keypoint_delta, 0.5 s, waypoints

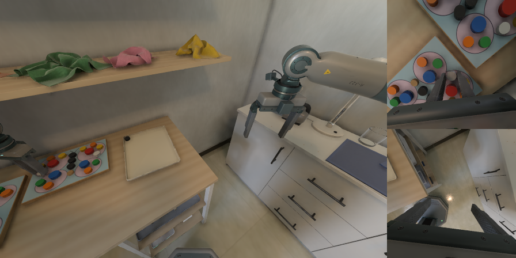R 277 344 373, 0 100 0, 100 0 -1, 128. L -718 541 329, 0 100 0, -100 0 5, 36. Base. Camera 585, 0 65 76, 100 0 0

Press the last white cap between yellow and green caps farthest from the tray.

R500500500 L500492503500500500500500500 B500500500
